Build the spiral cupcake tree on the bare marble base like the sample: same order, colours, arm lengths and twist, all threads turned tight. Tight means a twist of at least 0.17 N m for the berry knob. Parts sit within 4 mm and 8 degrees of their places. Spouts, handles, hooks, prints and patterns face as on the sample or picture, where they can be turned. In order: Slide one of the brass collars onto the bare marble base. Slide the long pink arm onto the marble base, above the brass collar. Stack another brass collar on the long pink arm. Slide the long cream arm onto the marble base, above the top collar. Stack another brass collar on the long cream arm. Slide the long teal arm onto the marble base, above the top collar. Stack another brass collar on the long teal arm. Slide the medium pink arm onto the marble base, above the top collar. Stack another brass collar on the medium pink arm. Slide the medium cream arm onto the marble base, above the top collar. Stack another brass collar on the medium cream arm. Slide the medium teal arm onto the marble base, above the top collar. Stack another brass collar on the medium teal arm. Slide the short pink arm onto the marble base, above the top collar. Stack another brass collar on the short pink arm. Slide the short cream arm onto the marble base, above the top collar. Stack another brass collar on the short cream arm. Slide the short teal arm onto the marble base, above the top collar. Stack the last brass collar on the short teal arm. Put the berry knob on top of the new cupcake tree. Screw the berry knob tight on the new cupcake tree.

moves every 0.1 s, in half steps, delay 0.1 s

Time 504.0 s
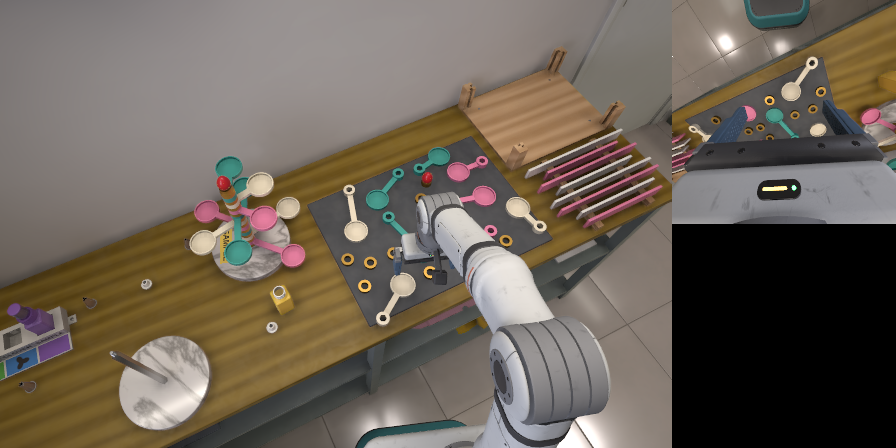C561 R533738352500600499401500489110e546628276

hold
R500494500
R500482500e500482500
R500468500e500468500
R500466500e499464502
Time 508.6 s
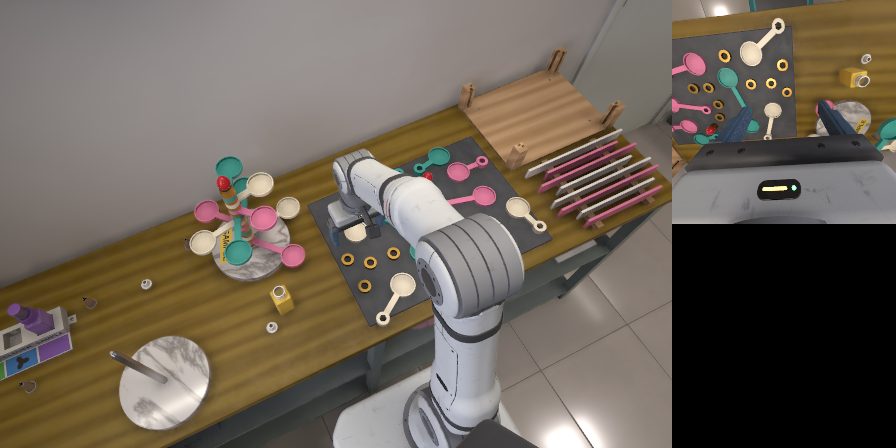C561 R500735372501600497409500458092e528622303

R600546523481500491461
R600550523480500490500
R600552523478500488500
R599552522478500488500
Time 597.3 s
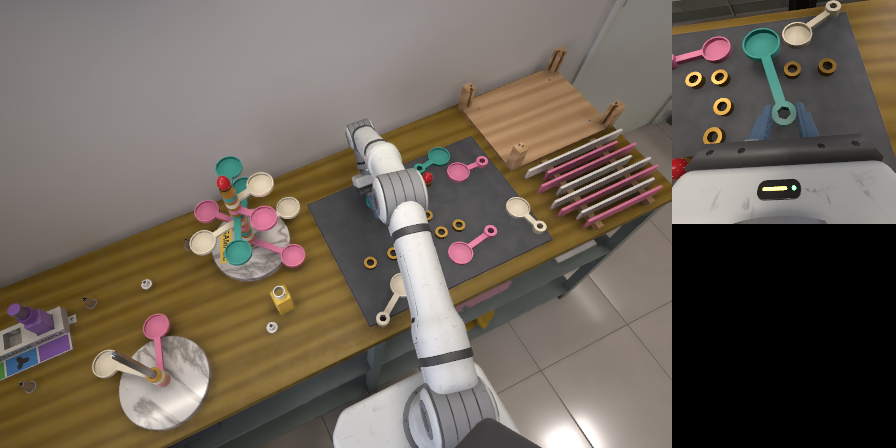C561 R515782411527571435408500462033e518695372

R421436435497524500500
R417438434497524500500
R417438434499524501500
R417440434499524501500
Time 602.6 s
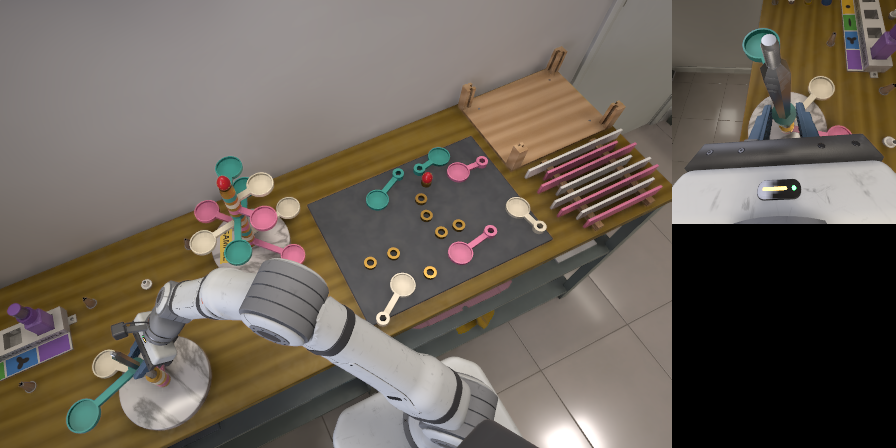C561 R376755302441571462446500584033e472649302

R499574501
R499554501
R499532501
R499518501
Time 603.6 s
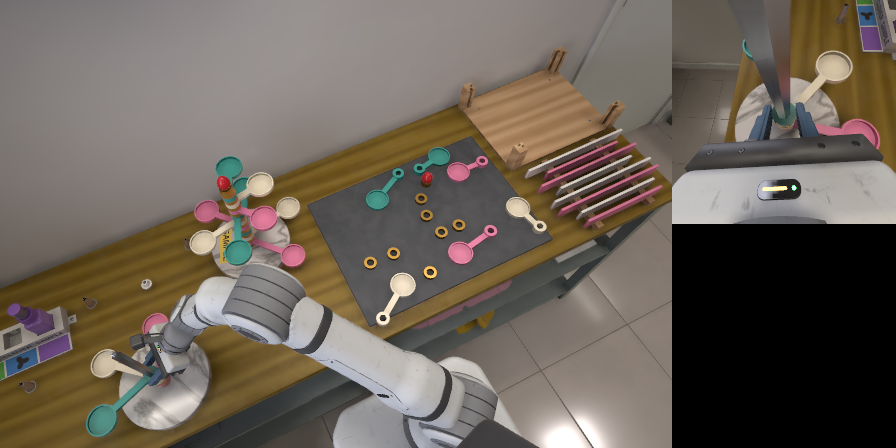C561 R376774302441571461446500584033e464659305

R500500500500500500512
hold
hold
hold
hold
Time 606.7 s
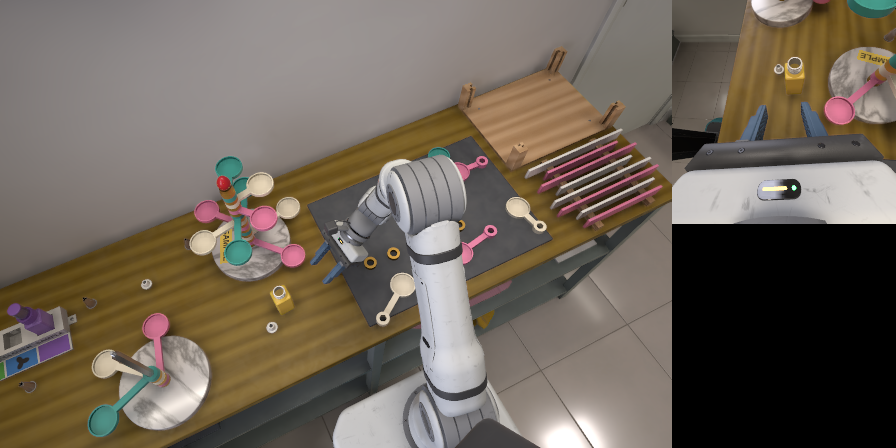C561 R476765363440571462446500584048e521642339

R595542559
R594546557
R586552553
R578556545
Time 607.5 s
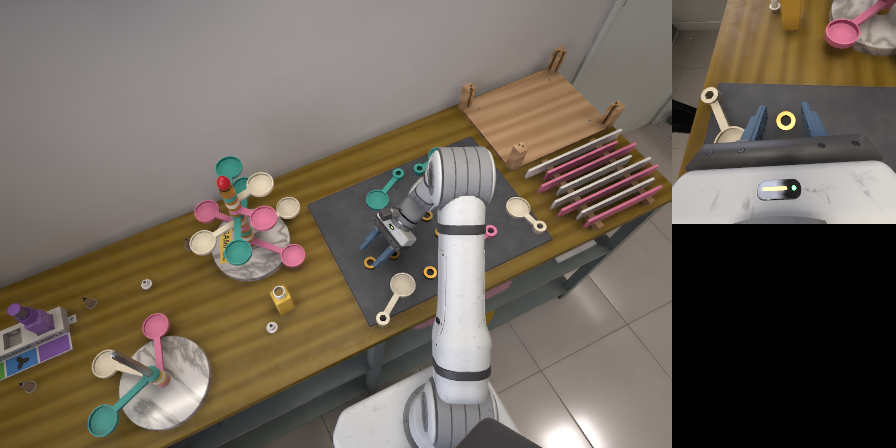C561 R504784380440570462446500584048e539660358

hold
hold
hold
hold
R500514500
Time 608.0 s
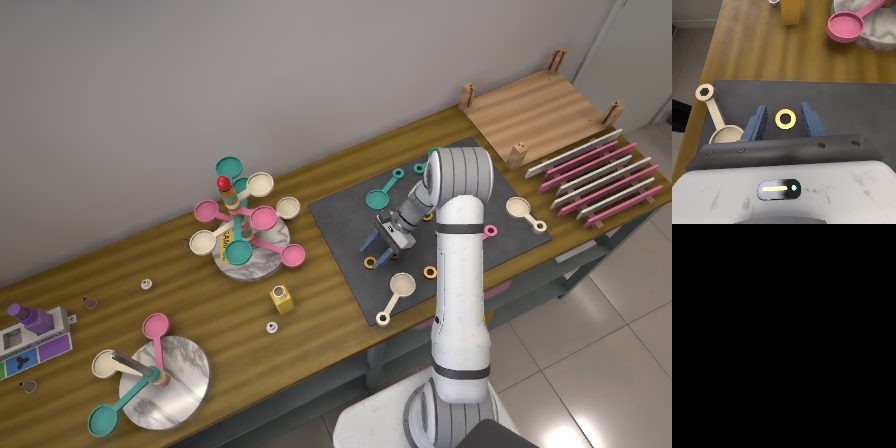C561 R504786380440570462446500584048e539662359

R500530500
R500538500
R500536503
R500526500
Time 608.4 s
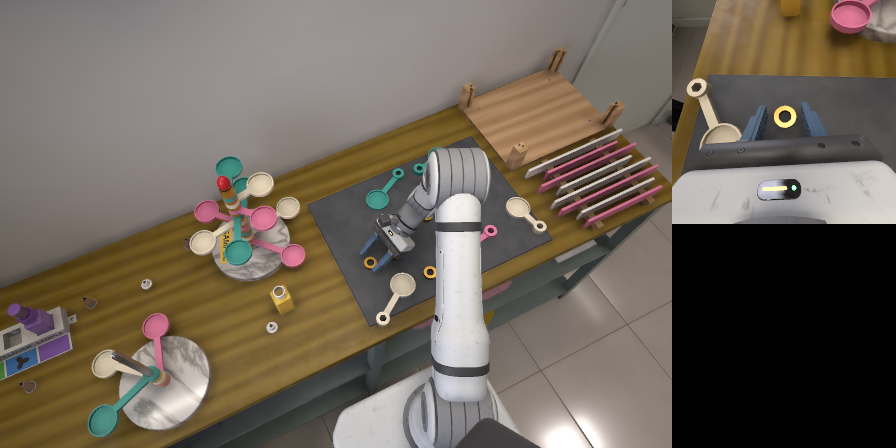C561 R504790380440570462446501584048e539665362

R500518500
R500508500
hold
hold
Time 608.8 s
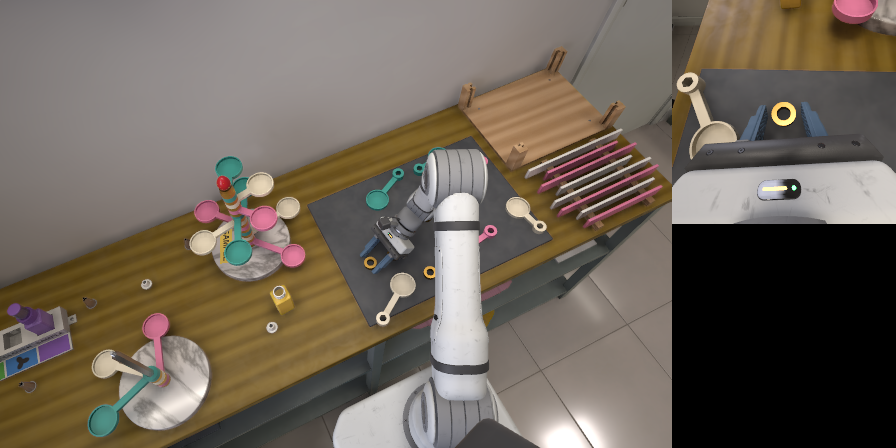C561 R504795380440570462446500584048e539669364

R501500499500500500479
hold
hold
hold
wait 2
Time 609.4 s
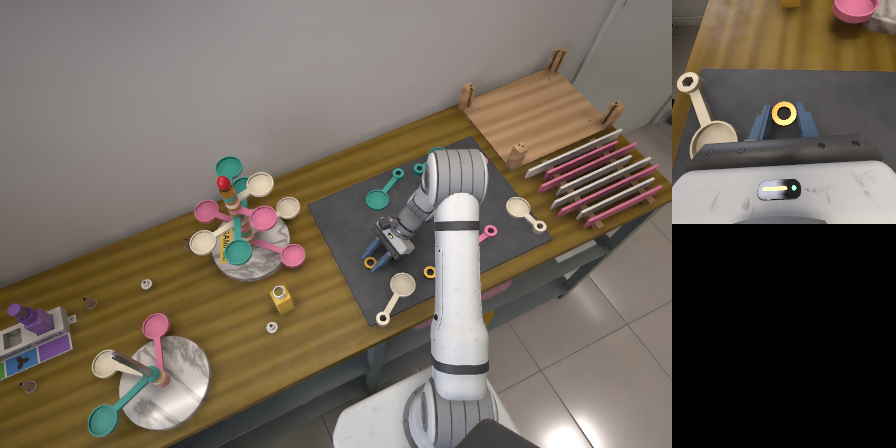C561 R504795380440570462446500584034e539669364

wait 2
R500478500
R496454499
R479432487
R459424474
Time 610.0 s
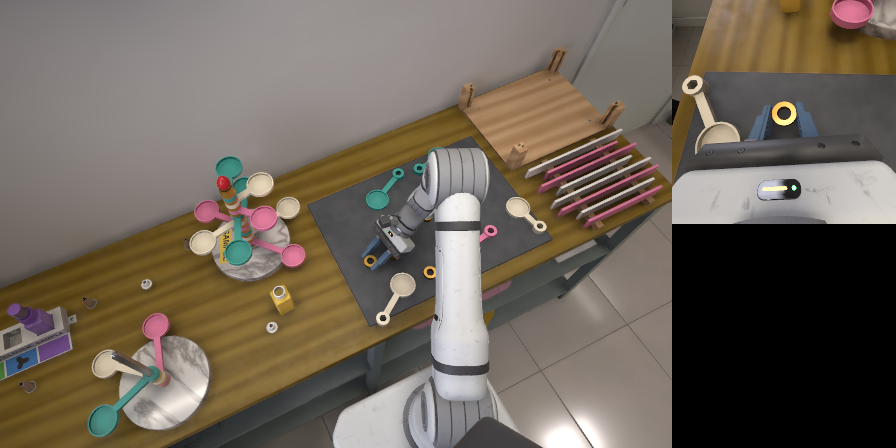C561 R504792380440570462446500584033e539665362

R437422462
R422426455500502500500
R416432449
R414434447500502500500
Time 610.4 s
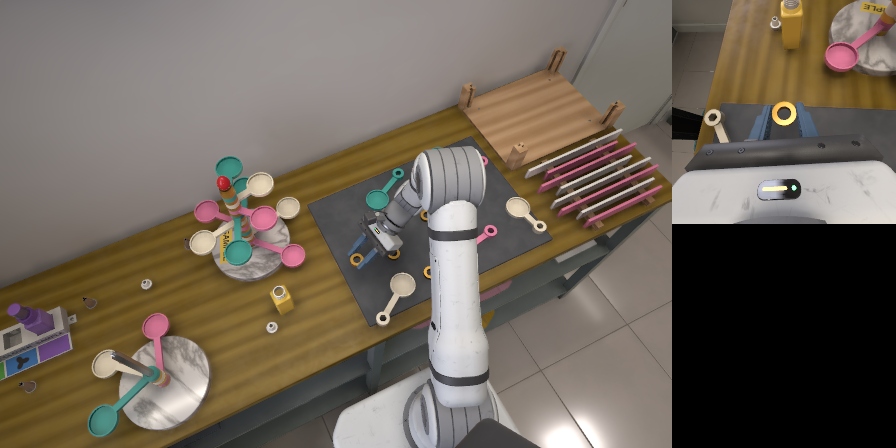C561 R493776373440571462447500585033e532652352

R414436447500502500500
R412438448
R412438448499502501500
R411438447499504501500
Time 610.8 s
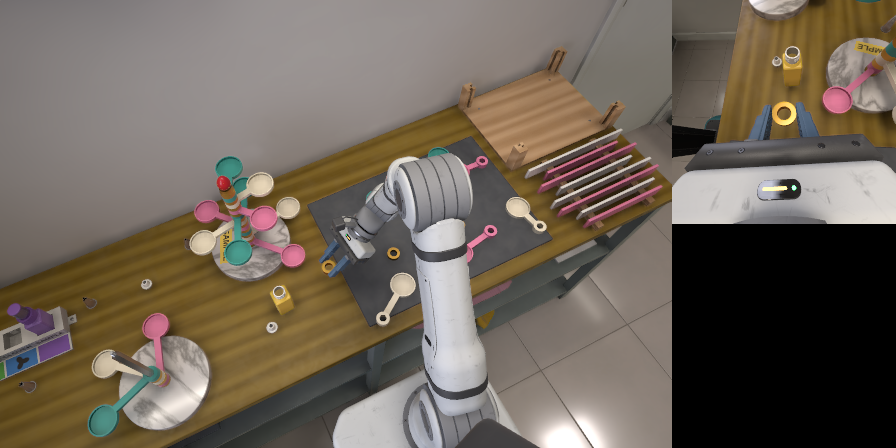C561 R475763363440572464448500585033e523641339

R412438445
R412438445500504500500
R411440447
R408444447499502501500
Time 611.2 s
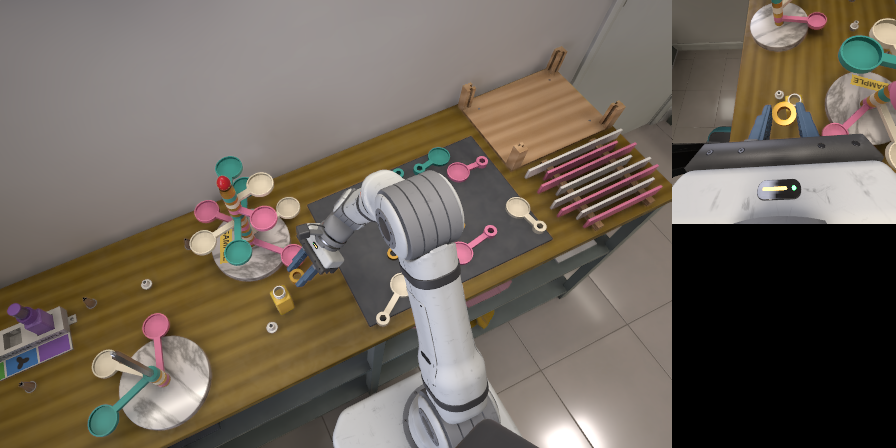C561 R460753353440571464450501586033e517633325

R406448446500502503500
R408450444
R408450444500504503500
R406450443
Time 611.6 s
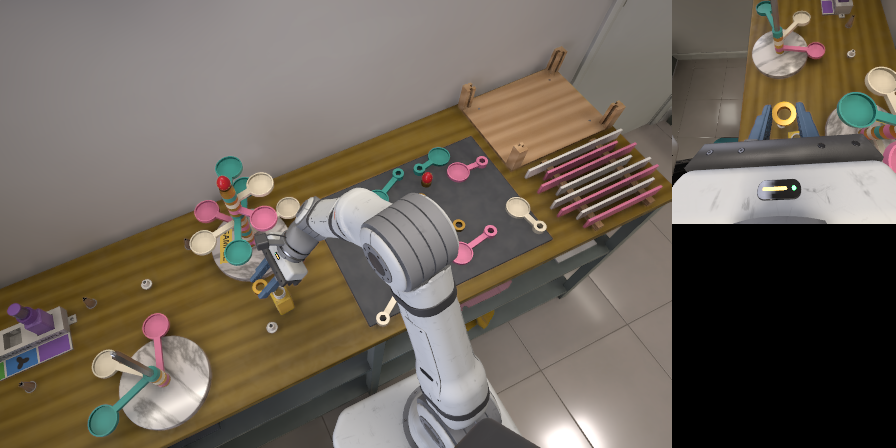C561 R439741341439571466451500587033e512629313

R405452444
R405452444499502501500
R405454444
R406454443
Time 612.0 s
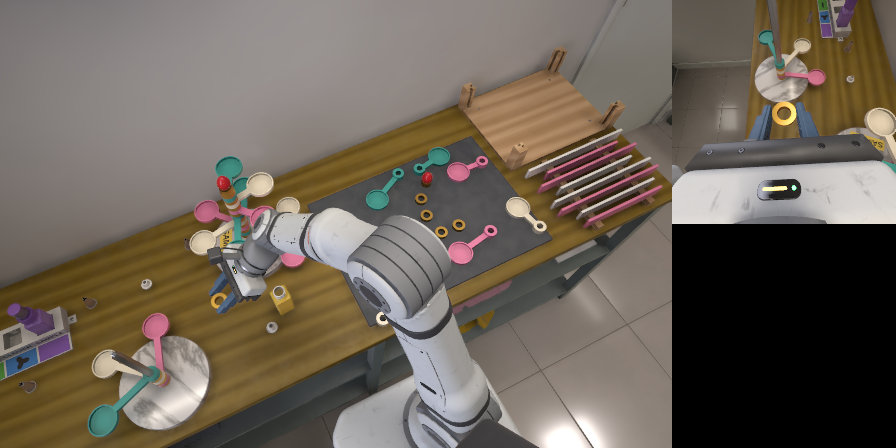C561 R421731330438571466453500588033e509627304

R405456444500502500500
R403456443
R403458443
R403460443500502503500
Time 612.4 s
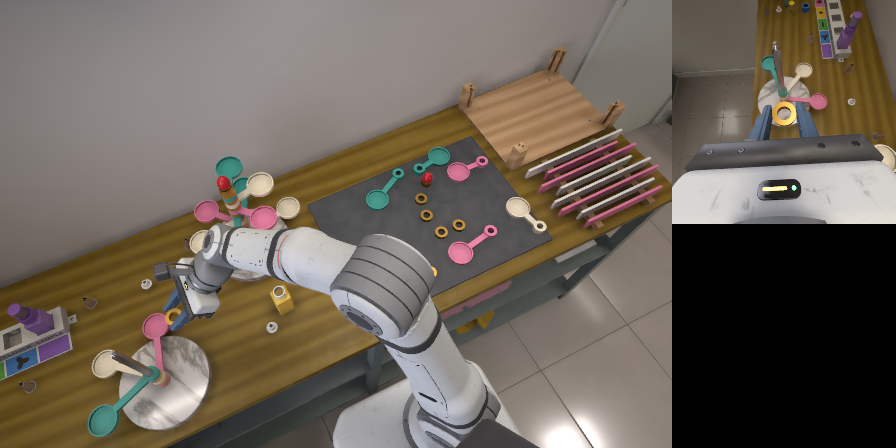C561 R404724320438571467454501589033e503627298

R405466444
R411474447
R431494460
R456512474500502500500
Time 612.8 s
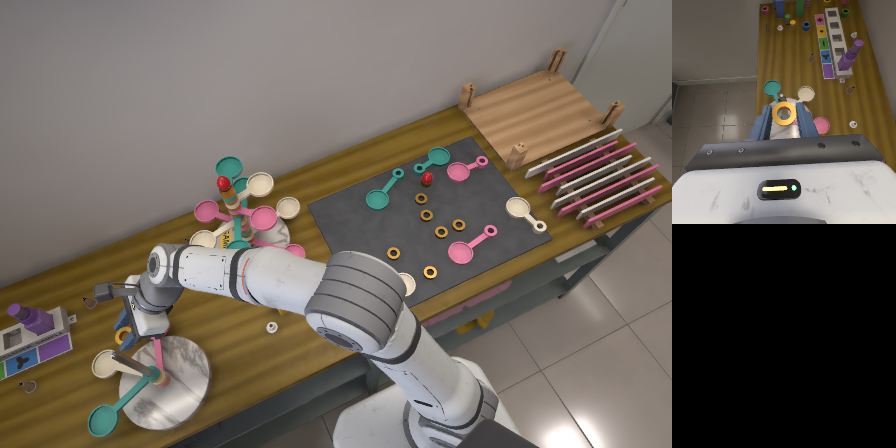C561 R385717308437571468455500589033e495630295

R478520488
R491516495
R499510499
hold
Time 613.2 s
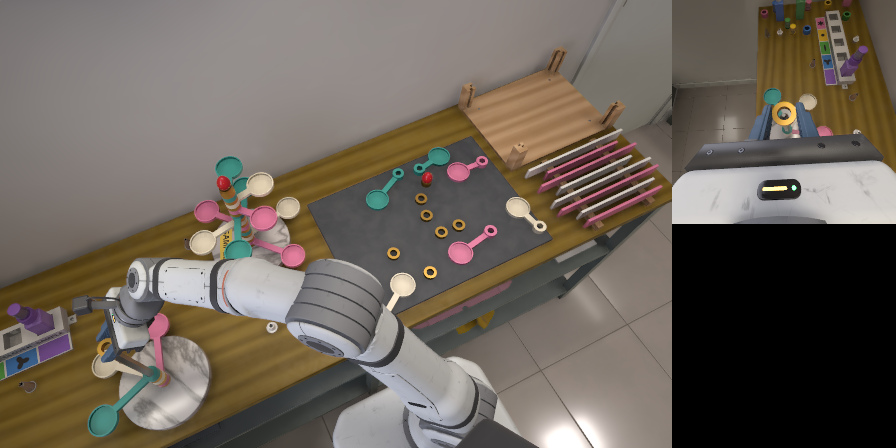C561 R376719303437571468455500589033e490633294

hold
hold
R499508499
R496518496
R496526496
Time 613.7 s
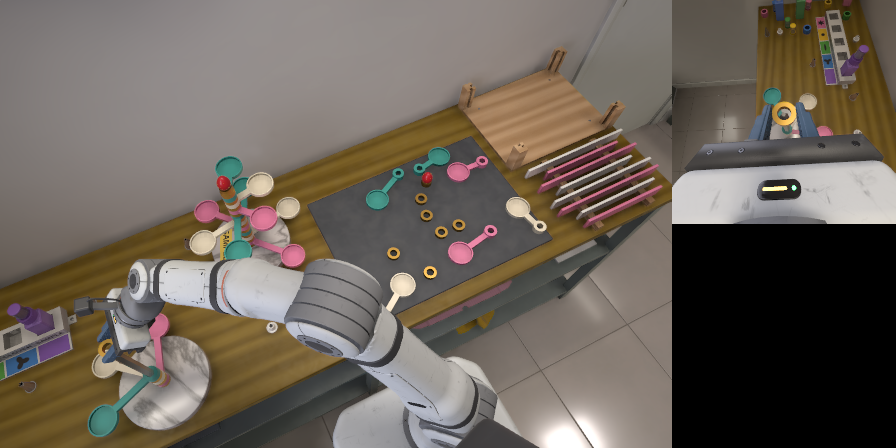C561 R376720303437571468455500589033e490633295

R497528497
R501526499
R503526500
R500530500
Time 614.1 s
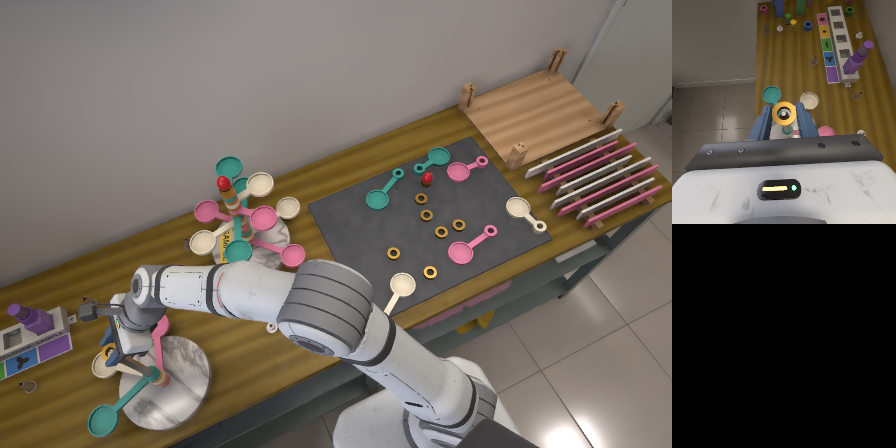C561 R376725303437571468455500589033e487635295

R499536501
R500552500
R501568501
R500584500
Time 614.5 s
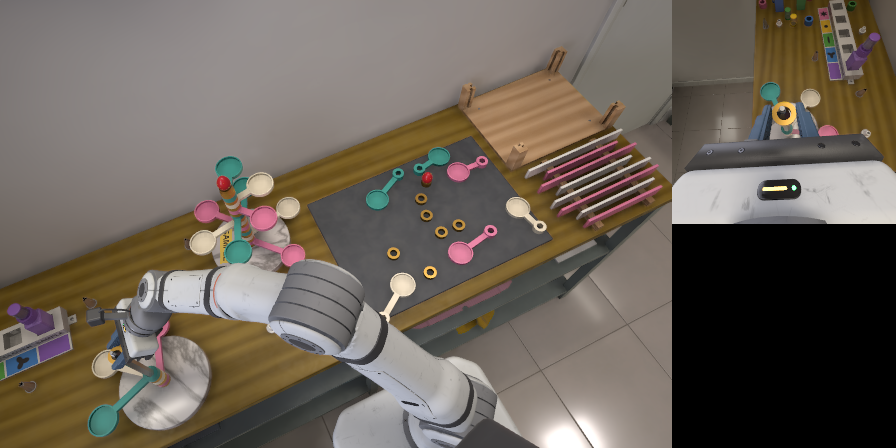C561 R376733303437571468455500589033e484637296

R500588500
R500590500
R503590500
R503590500
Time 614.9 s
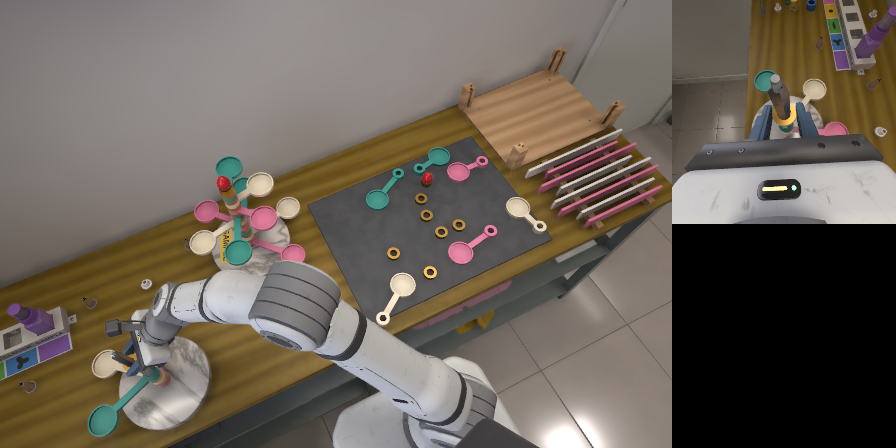C561 R376750303437571468455500589033e476644299

R500584500
R500568500
R500550500
R501530499
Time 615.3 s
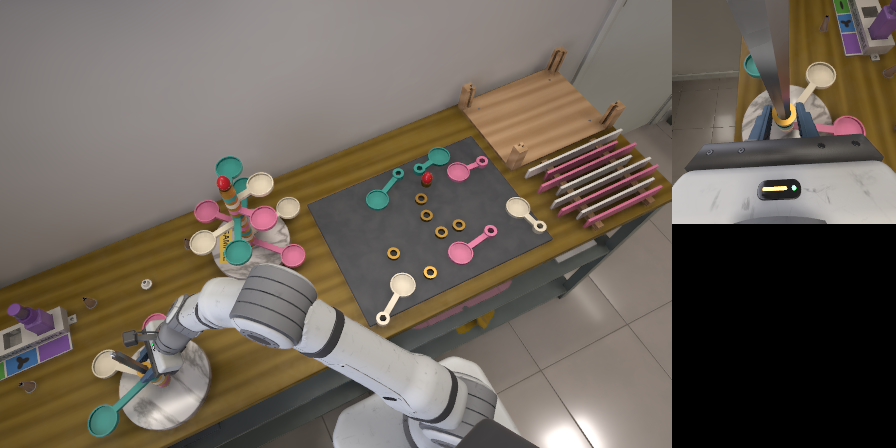C561 R376767303437571468455500589033e468653302

R500516500
R500506500
hold
hold
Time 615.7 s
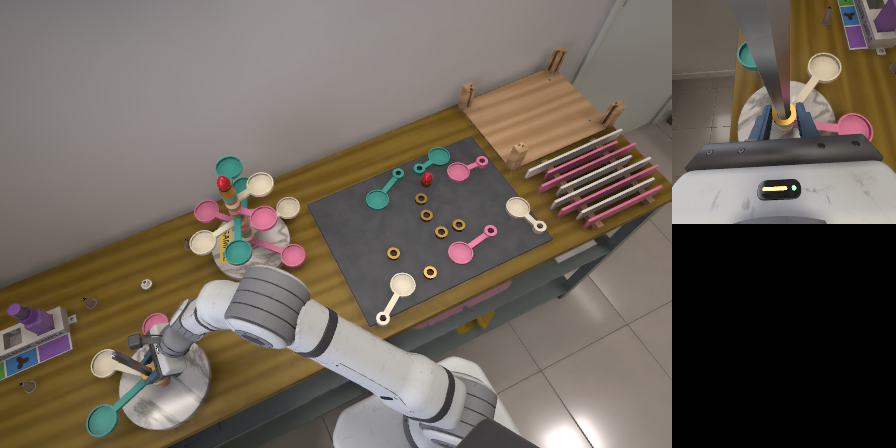C561 R376771303437571468455500590033e466655303

R500502500500500500511
hold
hold
hold
hold
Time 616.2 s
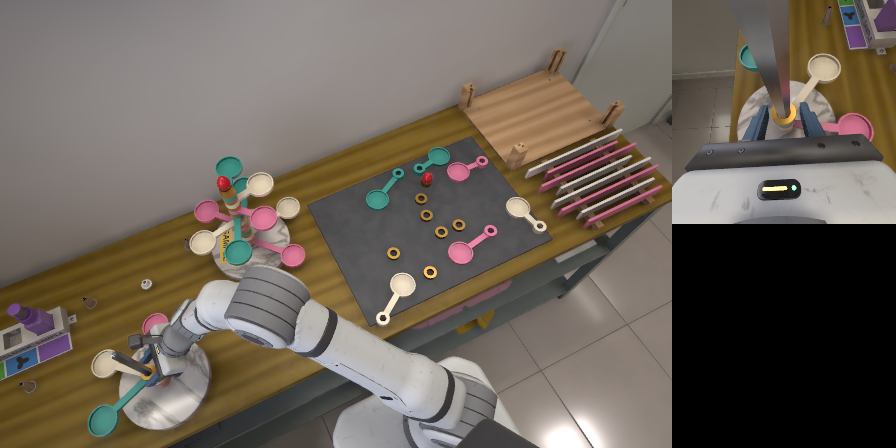C561 R376771303437571468455500590044e466656303

hold
R517488508
R536478516
R554466527
R563464532500500500503
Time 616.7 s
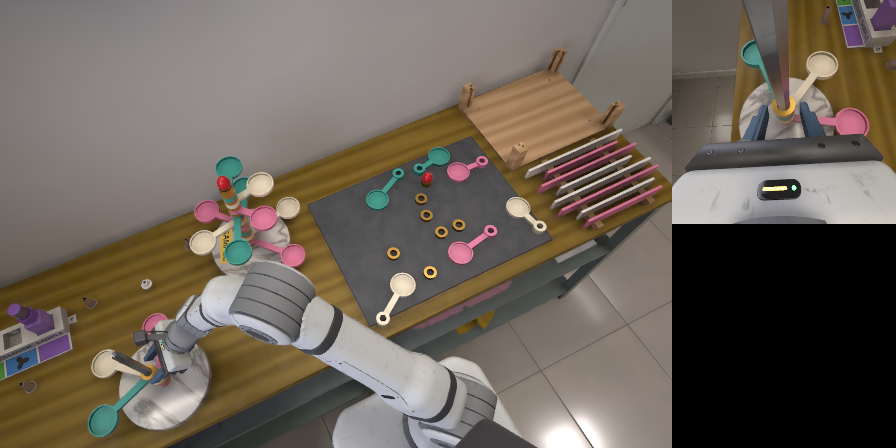C561 R380768305437571468455500590044e468653303

R576466538
R593474543499502499500
R605482548
R606486549500502500500
